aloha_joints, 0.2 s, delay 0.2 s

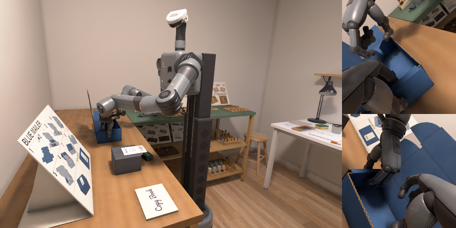R joints -13 13 -33 129 -5 -63 0, 458 -92 103, 25 -4 -97, 84 51 20, 28, tips 17 16 108, 27 77 109, 6 44 75, -13 40 66. L joints 39 45 -59 105 77 -55 -38, 481 27 45, 2 0 -100, 3 100 0, 7, tips 18 -36 123, 25 -60 124, 6 -59 122, -14 -43 55. Torso joints 748. Base. Camera 551 1112 452, -37 -89 -25, -93 37 4
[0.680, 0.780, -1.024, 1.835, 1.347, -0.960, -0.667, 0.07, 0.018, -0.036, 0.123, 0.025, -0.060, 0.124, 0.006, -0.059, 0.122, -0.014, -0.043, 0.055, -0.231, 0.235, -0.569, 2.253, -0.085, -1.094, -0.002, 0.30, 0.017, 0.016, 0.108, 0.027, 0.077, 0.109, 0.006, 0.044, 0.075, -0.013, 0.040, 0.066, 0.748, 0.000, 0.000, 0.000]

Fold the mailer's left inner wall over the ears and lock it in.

[0.680, 0.767, -1.026, 1.798, 1.376, -0.967, -0.687, 0.00, 0.020, -0.060, 0.113, 0.024, -0.050, 0.120, 0.006, -0.053, 0.119, -0.014, -0.043, 0.056, -0.290, 0.225, -0.725, 2.224, -0.468, -1.166, 0.569, 0.29, 0.017, 0.015, 0.108, 0.026, 0.077, 0.109, 0.006, 0.044, 0.075, -0.013, 0.040, 0.067, 0.747, 0.000, 0.000, 0.000]
